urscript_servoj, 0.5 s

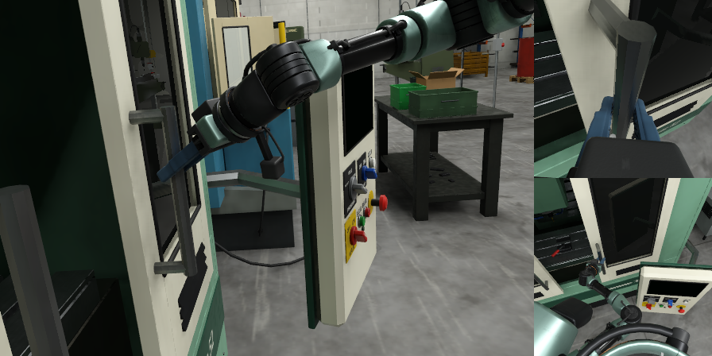R joints 27 78 -103 104 17 -64 83, 614 229 1137, 81 22 -54, 26 -96 0, 22. Torso joints 769. Camera 35 562 1302, 72 -64 -28, -68 -73 -8
servoj([0.4766, 1.3660, -1.7900, 1.8224, 0.3035, -1.1133, 1.4550])
rq_move(185)
set_torso([0.769])

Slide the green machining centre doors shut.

servoj([0.2322, 1.3105, -1.7681, 1.8991, 0.2581, -1.3875, 1.5631])
rq_move(254)
